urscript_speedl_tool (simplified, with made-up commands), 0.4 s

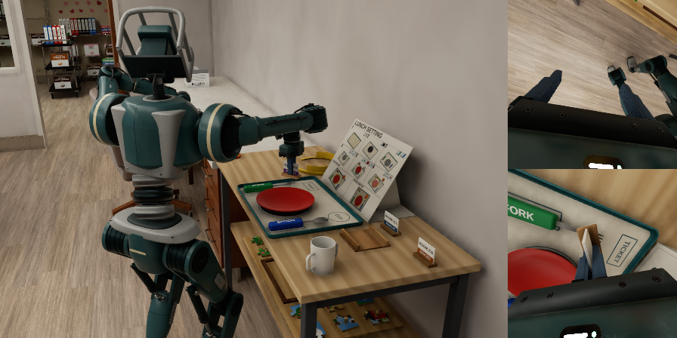R 145 685 1795, 1 100 -1, 65 0 76, 3. L -302 617 1926, -1 100 -1, 44 -1 -90, 102. Base. Camera 1562, 0 35 94, 100 1 0

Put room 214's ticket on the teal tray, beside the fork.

right: speedl(in_tool([0.000, 0.000, 0.000, 0.00, 0.00, 0.00]), a=5)
right: rq_move(255)
left: speedl(in_tool([0.000, 0.000, 0.000, 0.00, 0.00, 0.00]), a=5)
left: rq_move(19)
set_base([0.141, 0.152, -0.358])
